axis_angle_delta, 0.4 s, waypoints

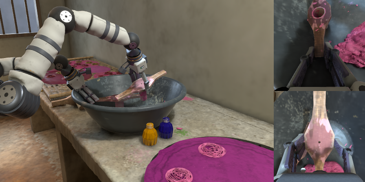R 516 -498 183, 48 -7 -87, -63 -71 -30, 76. L 512 -259 103, 41 -42 -81, -89 -40 -24, 27. Camera -543 -709 498, 93 20 -31, 21 -98 -2

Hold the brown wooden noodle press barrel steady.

right position: -1.4 -3.2 -4.6; rotation: 0.06 -0.84 -0.54 16.4; gripper: 6.7
left position: 0.2 -0.1 -0.3; rotation: -0.64 -0.77 0.05 1.0; gripper: 2.1
